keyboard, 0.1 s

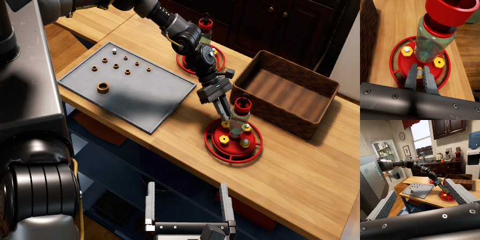R 58 608 388, -3 7 100, 100 1 3, 110. L 229 1021 948, 48 71 -52, -73 0 -69, 14. Camera 1985, 5 74 67, 100 -7 0

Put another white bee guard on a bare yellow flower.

L> d1 f2 x13
